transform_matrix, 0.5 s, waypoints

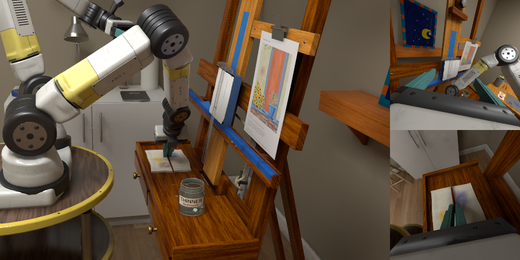R 499 226 855, 2 59 -81, 100 -3 1, 6. L 421 196 1258, 67 -70 -24, -71 -70 6, 110. Camera 211 -1227 1432, 24 92 -31, 97 -24 5
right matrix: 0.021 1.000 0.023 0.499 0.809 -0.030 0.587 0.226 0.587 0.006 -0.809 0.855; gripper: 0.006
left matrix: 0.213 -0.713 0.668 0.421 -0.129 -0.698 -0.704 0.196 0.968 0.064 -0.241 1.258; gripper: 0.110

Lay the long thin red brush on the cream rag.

right matrix: 0.021 0.999 0.024 0.499 0.809 -0.031 0.587 0.226 0.588 0.007 -0.809 0.851; gripper: 0.000
left matrix: 0.212 -0.713 0.668 0.421 -0.130 -0.698 -0.704 0.195 0.969 0.063 -0.241 1.258
